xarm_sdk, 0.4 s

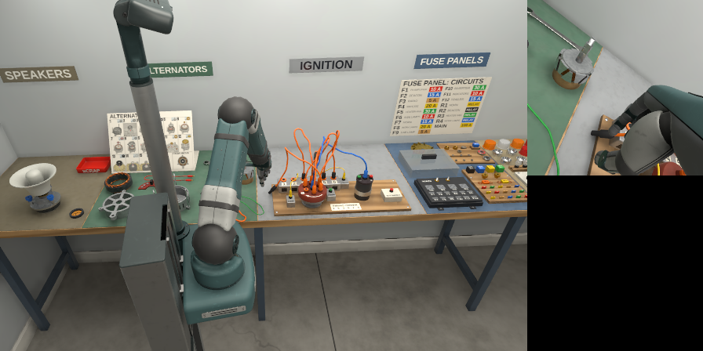R 286 549 989, 0 1 -100, 42 91 1, 15, tips 15 26 124, 15 68 126, 6 44 74. Base. Camera 71 -661 1895, 14 80 -58, 98 -19 -2
arm.set_servo_cartesian([286.1, 549.1, 988.9, 179.3, -0.5, 155.4])
arm.set_gripper_position(129)
arm.move_thumb(15.4, 26.0, 124.3)
arm.move_index(15.2, 67.6, 125.8)
arm.move_middle(6.3, 43.5, 73.9)
base.move(0.0, 0.0, 0.0)

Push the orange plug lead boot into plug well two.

arm.set_servo_cartesian([349.7, 594.3, 948.5, 181.0, 2.4, 156.2])
arm.set_gripper_position(127)
arm.move_thumb(15.5, 25.9, 124.3)
arm.move_index(15.1, 67.7, 125.8)
arm.move_middle(6.2, 43.6, 73.7)
base.move(-0.1, 0.0, 0.0)
